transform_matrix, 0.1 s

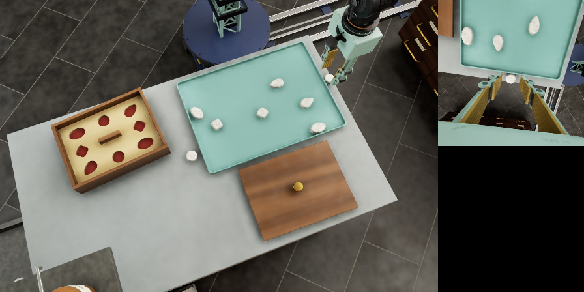R 754 69 66, 0 -1 -100, -100 0 0, 55. Camera 1200 -471 1083, -31 10 -94, 35 94 -2
matrix: 0.005 -1.000 -0.003 0.754 -1.000 -0.005 -0.005 0.069 0.005 0.003 -1.000 0.066; gripper: 0.055

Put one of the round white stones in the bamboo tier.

matrix: 0.004 -1.000 -0.002 0.754 -1.000 -0.004 0.000 0.076 0.000 0.002 -1.000 0.062
